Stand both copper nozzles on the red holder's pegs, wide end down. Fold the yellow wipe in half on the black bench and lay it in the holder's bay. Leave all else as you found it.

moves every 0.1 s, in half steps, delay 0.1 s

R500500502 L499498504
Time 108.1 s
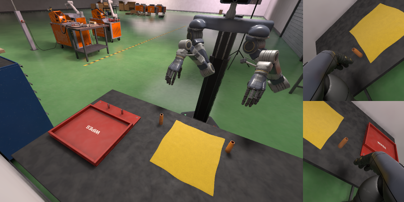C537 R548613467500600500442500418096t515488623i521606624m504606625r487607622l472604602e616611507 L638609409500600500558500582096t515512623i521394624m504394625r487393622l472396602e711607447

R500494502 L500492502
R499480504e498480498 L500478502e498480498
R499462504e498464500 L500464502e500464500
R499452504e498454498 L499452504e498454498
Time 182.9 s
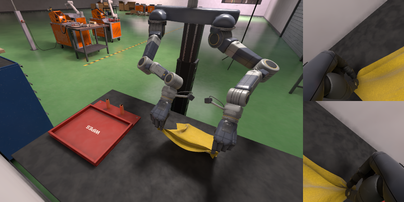C537 R517624367495600492448491415000t513530624i518544623m507545562r490543556l478542551e498587464 L571624339496600493551508586000t516451621i516437624m506455563r490457556l478458551e647570415

R488404496491498505500 L491402503489498506500e512468498
R490402496489498506500 L492402501491498505500e509466495
R490404496489498506500 L492402499491500505500e505462493
R491404494491500505500 L492402497491500507500e503462492
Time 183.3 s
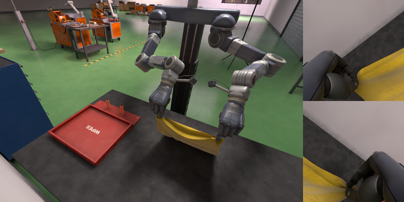C537 R515603365491598484451482415000t513530624i518544623m507545562r490543556l478542551e494581462 L570603338492599485549517585000t516451621i516438624m506455563r490457556l478458551e651563415

R491404492491500505500 L493404495489500506500e501460492
R493404491491500507500 L493406493489500504500
R493410491491500507500 L493408493491500505500
R495426495493500505500 L493426495493502505500
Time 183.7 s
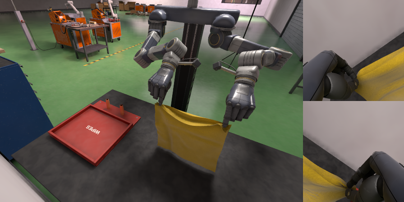C537 R513582362487597478452474416000t513530624i518544623m507545562r490543556l478542551e493573458 L568582336488597477548526584000t516451621i516438624m506455563r490457556l478458551e652554414

R496446497493500503500 L494446497495502503500
R498472500 L496470499498500502500
R498490502
hold
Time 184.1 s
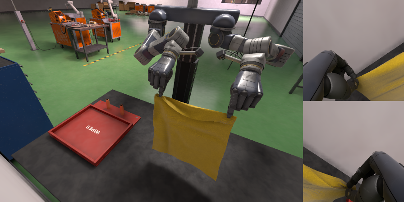C537 R512573361485595474452470417000t513530624i518544623m507545562r490543556l478542551e494567456 L567573335485596475548529583000t516451621i516438624m506455563r490457556l478458551e651550413

hold
hold
hold
L499498504498500500500
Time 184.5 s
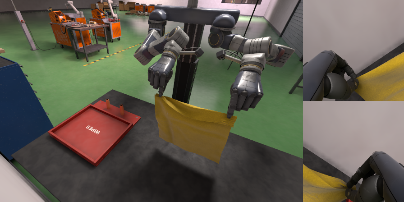C537 R512573361485595474452470417000t513530624i518544623m507545562r490543556l478542551e494567456 L567573335485596475548529583000t516451621i516438624m506455563r490457556l478458551e651550413

hold
hold
hold
hold
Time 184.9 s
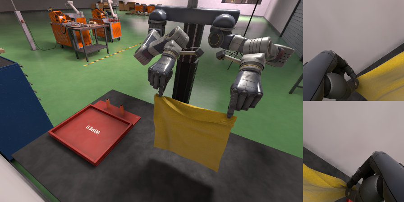C537 R512573361485595474452470417000t513530624i518544623m507545562r490543556l478542551e494567456 L567573335486596474548530582000t516451621i516438624m506455563r490457556l478458551e651550413

hold
hold
hold
hold
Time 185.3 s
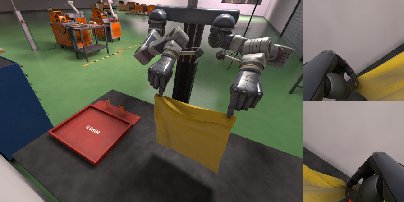C537 R512573361485595474452470417000t513530624i518544623m507545562r490543556l478542551e494567456 L567573335486596474548530582000t516451621i516438624m506455563r490457556l478458551e651550413

hold
hold
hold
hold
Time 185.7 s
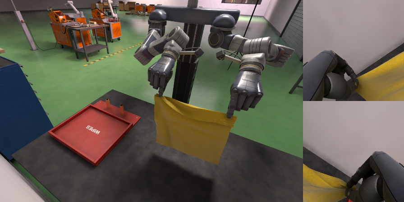C537 R512573361485595474452470417000t513530624i518544623m507545562r490543556l478542551e494567456 L567573335486596474548530583000t516451621i516438624m506455563r490457556l478458551e651550413

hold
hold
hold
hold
